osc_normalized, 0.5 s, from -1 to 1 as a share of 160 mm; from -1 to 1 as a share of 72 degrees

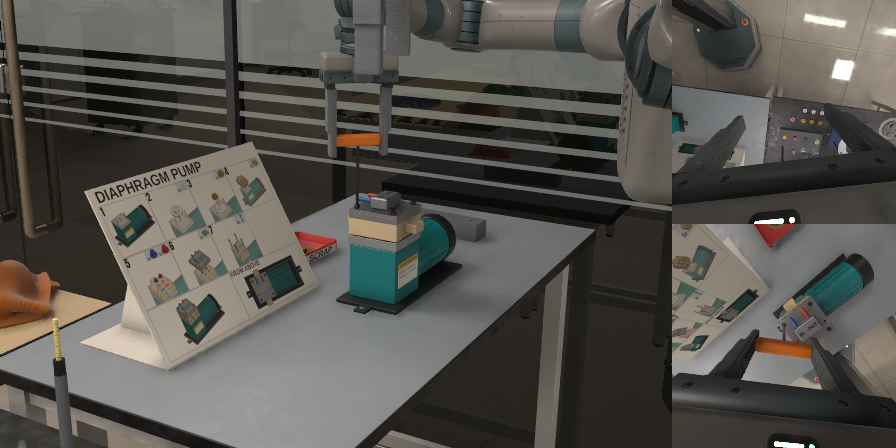R 557 -214 282, 1 0 -100, -91 -42 0, 79. L 377 461 533, 0 0 -100, 0 100 0, 128. Base. Camera 198 1347 640, 24 -93 -30, -97 -25 0

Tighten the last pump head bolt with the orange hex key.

[0.003, 0.000, 0.041, -0.001, 0.001, -0.018, -0.08, 0.000, 0.000, 0.000, 0.000, 0.000, 0.000, -1.00, 0.000, 0.000, 0.000]
